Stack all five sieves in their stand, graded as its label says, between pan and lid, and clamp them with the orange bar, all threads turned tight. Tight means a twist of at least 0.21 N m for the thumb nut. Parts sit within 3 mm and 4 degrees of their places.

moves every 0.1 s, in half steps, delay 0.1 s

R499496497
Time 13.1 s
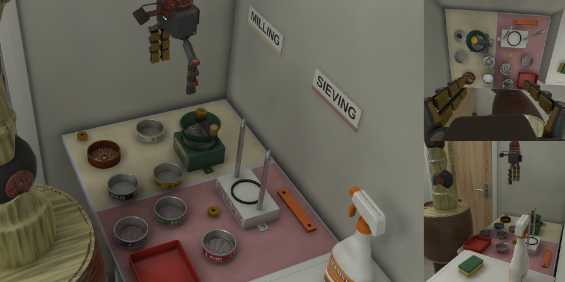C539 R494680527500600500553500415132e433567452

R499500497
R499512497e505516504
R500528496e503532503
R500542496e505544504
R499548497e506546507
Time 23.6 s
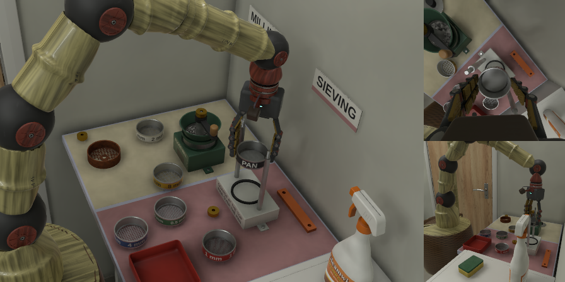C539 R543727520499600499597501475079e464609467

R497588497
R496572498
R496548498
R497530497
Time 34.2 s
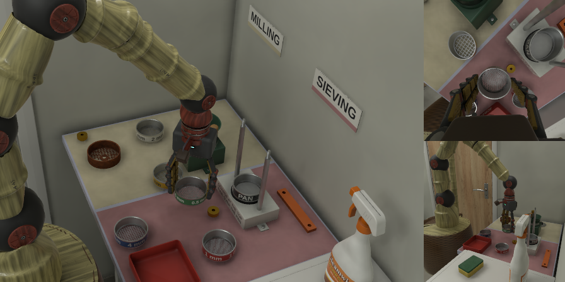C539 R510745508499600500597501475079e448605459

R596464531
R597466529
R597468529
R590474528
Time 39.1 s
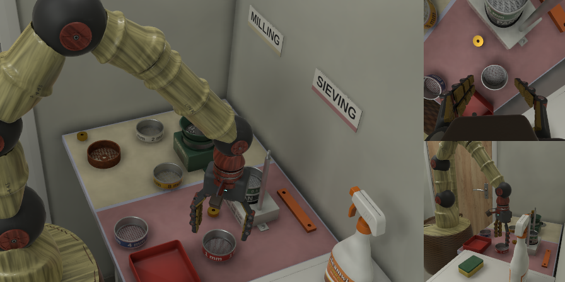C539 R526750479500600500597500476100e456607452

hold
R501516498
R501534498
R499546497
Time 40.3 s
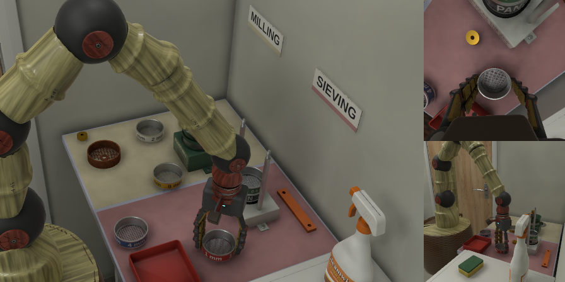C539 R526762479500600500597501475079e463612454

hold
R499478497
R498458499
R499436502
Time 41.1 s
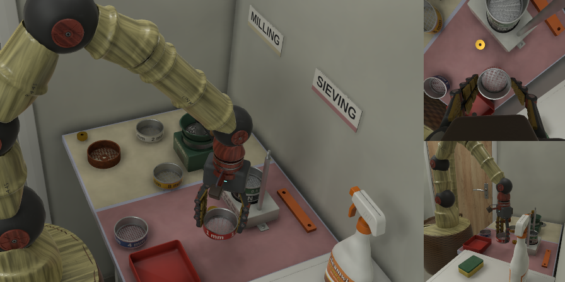C539 R526743482500600500597500475079e453606451

R501414568
R501424579
R505430583
R514432583
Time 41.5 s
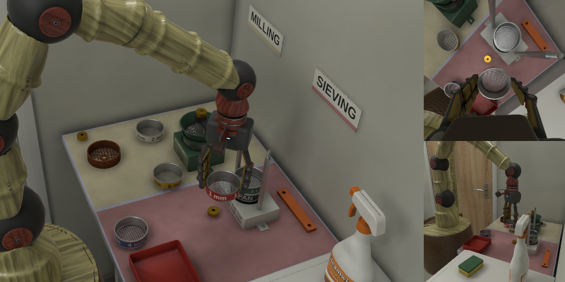C539 R526726497500600500597500475079e448603452

R525432578
R542432568
R557442555
R565484541
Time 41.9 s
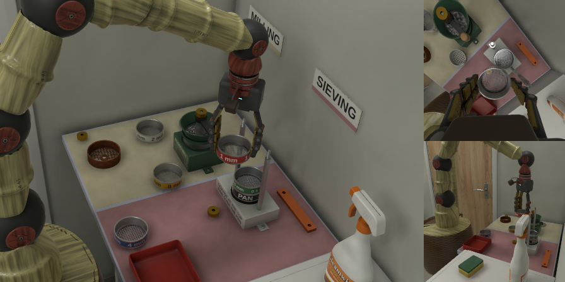C539 R532712513499600500597501475079e451603458

R561534531501500498500
R540576517
R519592506
R503586497
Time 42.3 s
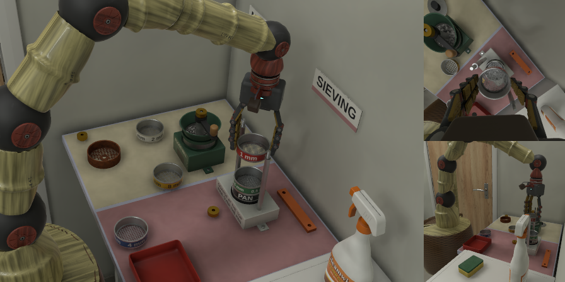C539 R543721520499600499597501475079e462608465

R500568496
R497548497
R499532497
R499514497
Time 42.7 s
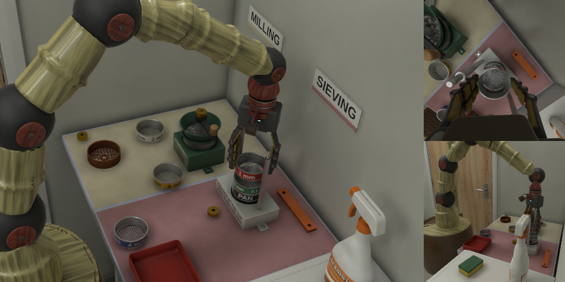C539 R544735520500600500597500475079e467613468

hold
hold
hold
R499504497
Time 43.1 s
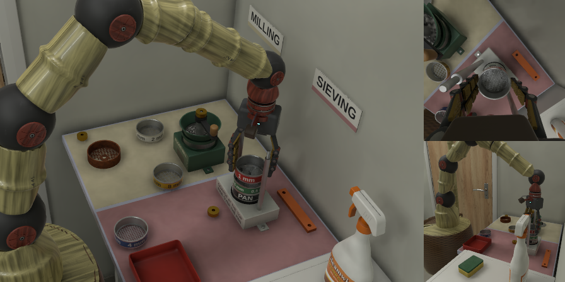C539 R544736520500600500597500475079e468613469

R498510499
R498512499
R499508497500500500517
R499506497
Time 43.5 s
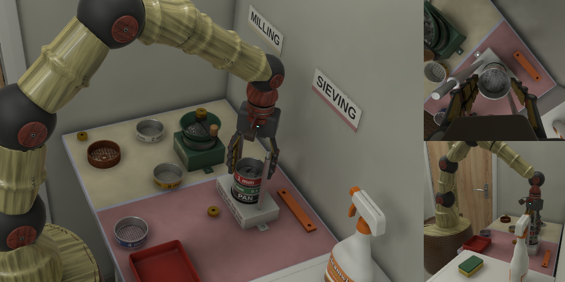C539 R543739520500600500597500475079e469614469

R499504497
hold
hold
hold
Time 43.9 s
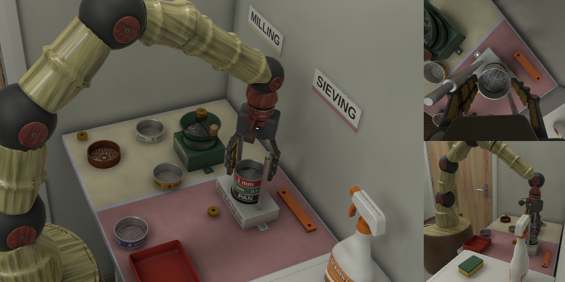C539 R543740520500600500597500475089e469614470

hold
hold
hold
R499478497
R499458497
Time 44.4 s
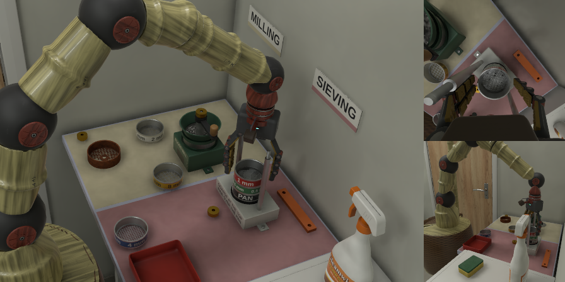C539 R543740520500600500597500475096e469614470

R499432497
R493418495
R483404495
R467404495500500500504
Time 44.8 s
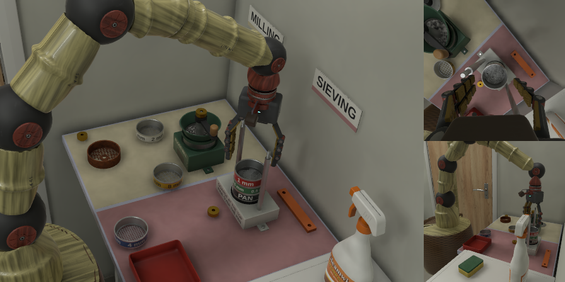C539 R543726519500600500597500475096e465611467

R437426495
R411460499
R401488518
R404500541
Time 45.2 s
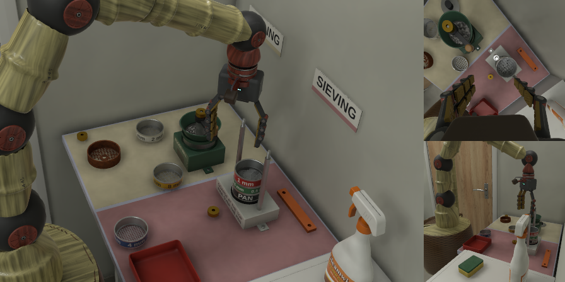C539 R528713519501600500597499475100e452604461

R410508561
R415508570
R421508577
R425506579
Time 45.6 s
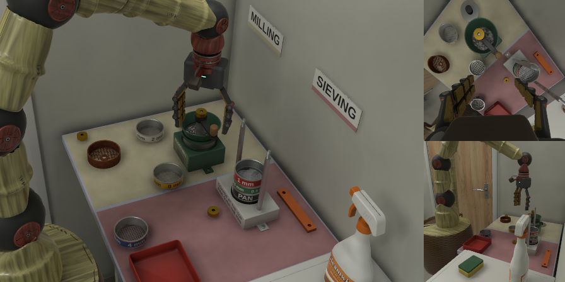C539 R510715533501600499597499475100e444602462

R426506581
R426508581
R428514582
R429522583
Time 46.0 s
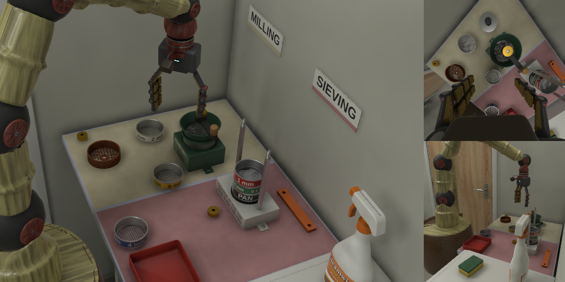C539 R494716550501600499597499475100e442604468

R434532582
R439542580
R448556575
R456568570
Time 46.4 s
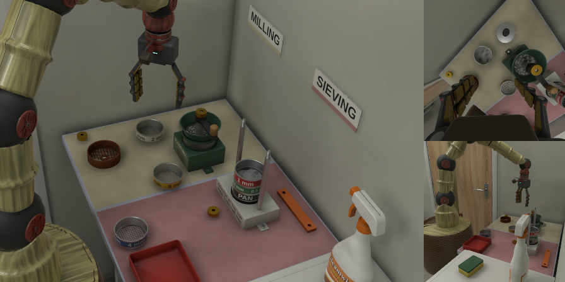C539 R480724567500600499597499475100e442607479

R469580561
R481586549
R493580532
R498564521
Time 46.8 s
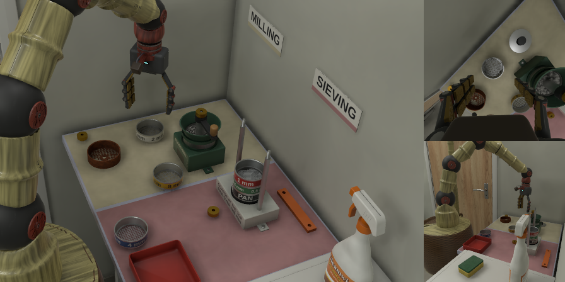C539 R475741579500600499597500475100e443616493

R502542512
R500526504503498499500
R501510503
hold
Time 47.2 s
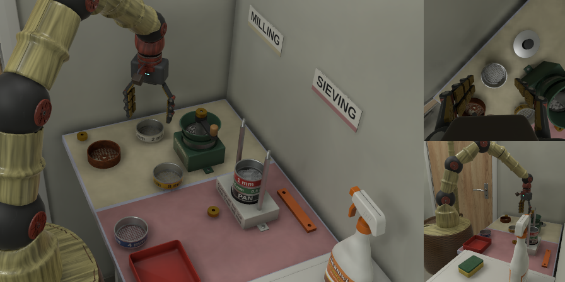C539 R475750582500600500597500475100e445620499

R501498498
hold
hold
hold
R498514499
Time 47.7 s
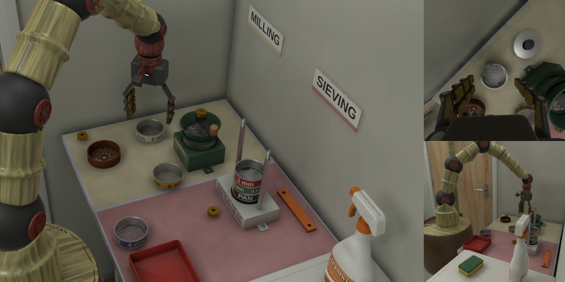C539 R475750582500600500597500475100e445621500

R498534499
R498546499
R501540498500502500475
R499530497
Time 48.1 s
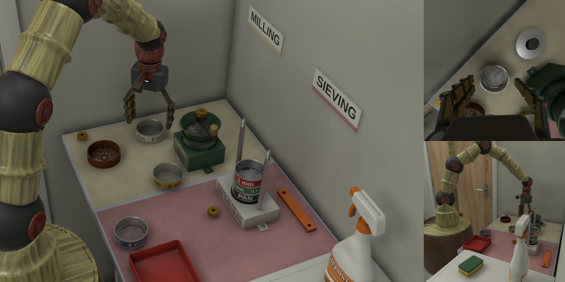C539 R475756582500600500597500475100e446624503

R500518496
R499506497
hold
hold
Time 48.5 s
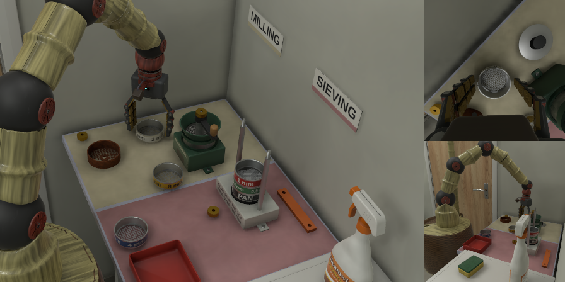C539 R475762582500600500597500474094e447626505

R499496497
hold
hold
R499478497
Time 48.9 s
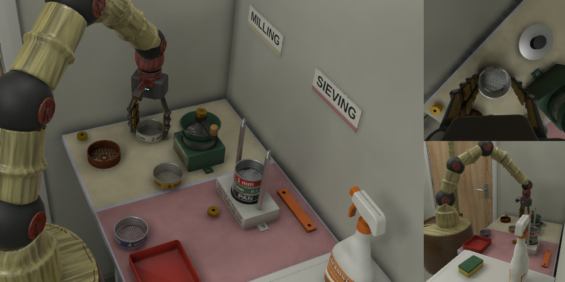C539 R475762582500600500597500474079e447626505

R499458497
R502432496
R502418490
R509402484
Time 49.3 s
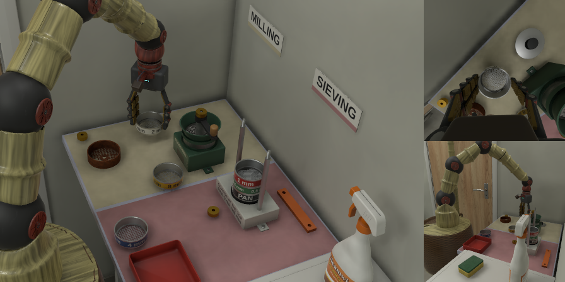C539 R475752582500600500597500475079e446622501

R515394476
R524396465
R531402453
R540414439
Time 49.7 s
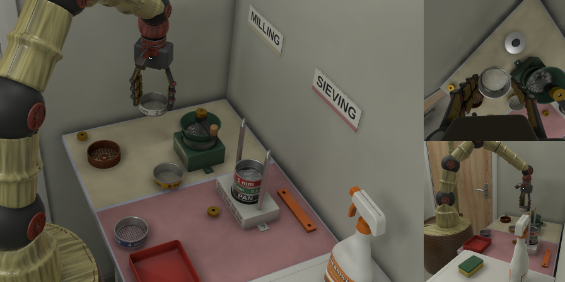C539 R479732576500600501597500475079e444614491

R546426428
R554442421
R557456414
R560468411
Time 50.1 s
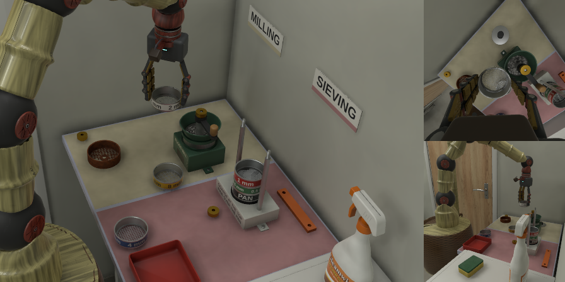C539 R489718562500600501597500475079e443607477

R561476409
R562482407
R563486405
R561486404
